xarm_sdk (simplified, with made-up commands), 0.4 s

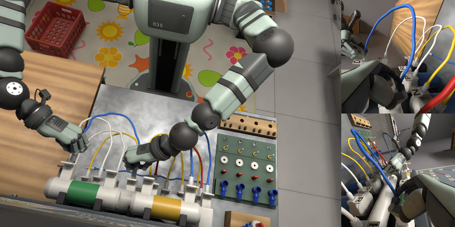R 633 -153 329, 47 24 -85, -1 96 27, 0, tips 15 30 90, 16 45 92, 5 37 56, -8 34 50. L 631 -10 247, 47 -8 -88, 1 100 -9, 0, tips 15 -30 90, 16 -44 92, 6 -37 55, -8 -34 50. Base. Camera 755 46 956, -41 2 -91, -17 98 10
right.set_servo_cartesian([632.7, -152.8, 329.0, 162.7, 27.2, 172.3])
right.set_gripper_position(0)
right.move_thumb(15.4, 30.0, 90.3)
right.move_index(15.9, 44.5, 91.7)
right.move_middle(5.2, 36.6, 55.6)
right.move_ring(-8.1, 33.9, 49.8)
left.set_servo_cartesian([631.3, -10.5, 247.3, -174.4, 27.8, -177.7])
left.set_gripper_position(0)
left.move_thumb(14.8, -29.7, 90.0)
left.move_index(15.8, -44.2, 91.7)
left.move_middle(5.7, -37.0, 55.2)
left.move_ring(-8.3, -33.7, 49.9)
base.move(0.0, 0.0, 0.0)

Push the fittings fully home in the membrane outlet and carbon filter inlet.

right.set_servo_cartesian([645.0, -153.1, 328.8, 162.6, 27.3, 172.1])
right.set_gripper_position(2)
right.move_thumb(16.2, 44.6, 82.8)
right.move_index(18.6, 30.9, 83.2)
right.move_middle(5.3, 37.6, 53.1)
right.move_ring(-8.1, 34.9, 47.5)
left.set_servo_cartesian([644.1, -9.8, 248.0, -174.3, 28.0, -177.5])
left.move_thumb(16.7, -43.9, 82.9)
left.move_index(18.8, -30.7, 82.5)
left.move_middle(5.7, -37.5, 53.3)
left.move_ring(-8.3, -34.7, 47.9)
base.move(0.0, 0.1, 0.0)
